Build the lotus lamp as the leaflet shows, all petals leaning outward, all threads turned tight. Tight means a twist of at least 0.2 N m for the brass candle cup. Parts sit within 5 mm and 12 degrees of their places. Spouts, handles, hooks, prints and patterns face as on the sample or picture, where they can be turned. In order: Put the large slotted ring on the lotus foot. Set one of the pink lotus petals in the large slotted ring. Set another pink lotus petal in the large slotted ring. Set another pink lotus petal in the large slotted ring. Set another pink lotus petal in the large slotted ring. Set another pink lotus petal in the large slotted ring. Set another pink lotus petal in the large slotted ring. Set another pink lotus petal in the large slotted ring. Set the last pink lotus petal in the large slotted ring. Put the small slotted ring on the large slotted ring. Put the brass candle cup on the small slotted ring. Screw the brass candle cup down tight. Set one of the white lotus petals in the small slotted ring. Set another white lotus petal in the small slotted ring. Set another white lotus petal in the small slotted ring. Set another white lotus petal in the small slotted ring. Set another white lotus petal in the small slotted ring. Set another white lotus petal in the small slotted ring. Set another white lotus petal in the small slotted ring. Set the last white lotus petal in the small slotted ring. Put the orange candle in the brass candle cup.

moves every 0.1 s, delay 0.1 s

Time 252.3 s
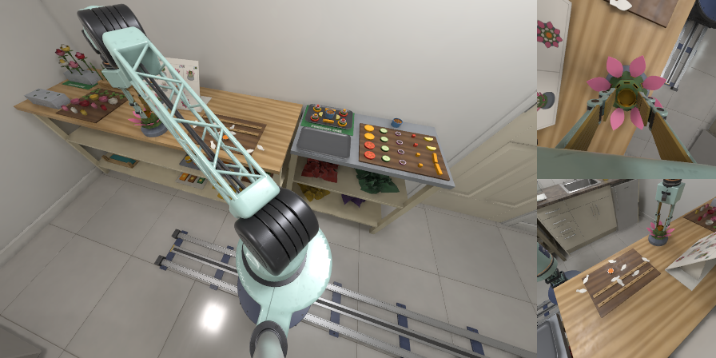C554 R326655485500600500507500400054e404543401

R500499500500459500500
R500500500500459500500
R500500500500459500500
R500500500500459500500
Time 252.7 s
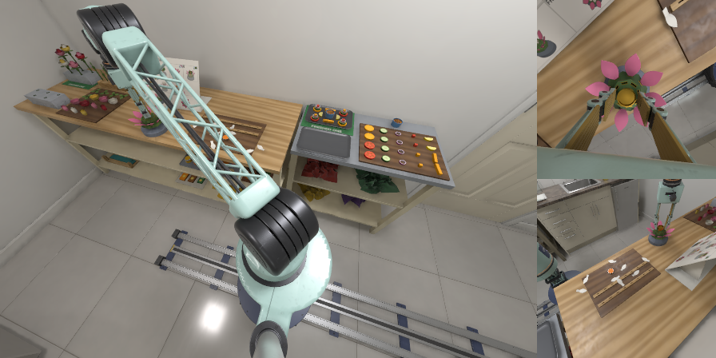C554 R326654485500600500563500422054e404543401

R500500500500458500500
R500500500500458500500
R500500500500459500500
R500501500500459500500
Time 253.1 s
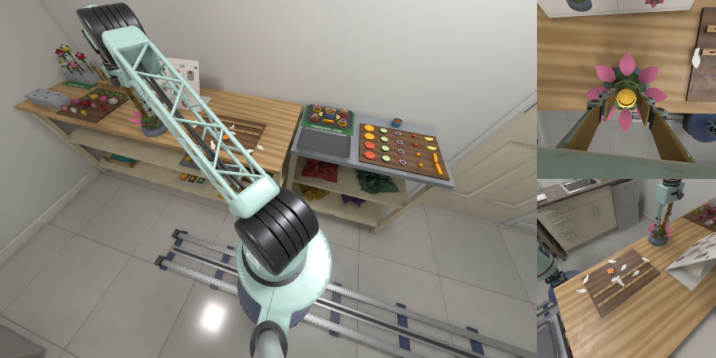C554 R326654485500600500598500480054e404543401

R500501500500459500500
R500500500500458500500
R500500500500459500500
R500500500500459500500
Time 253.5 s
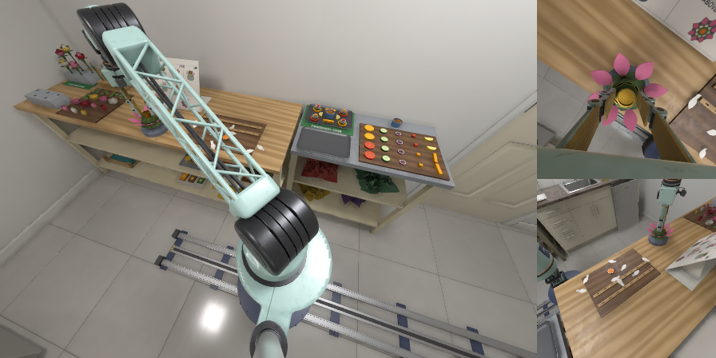C554 R326655485500600500595500532054e404543401

R500500500500465500460
R500500500500480500460
R500500500500493500460
R500500500500499500460
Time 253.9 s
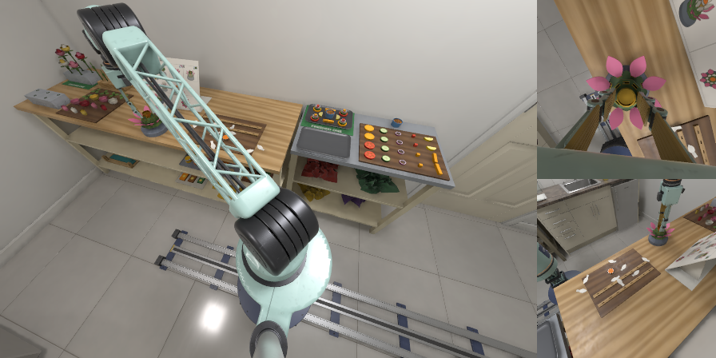C554 R326655485500600500574500568048e404543401

R500500500500500500490
R500500500500500500490
R500500500500501500490
hold
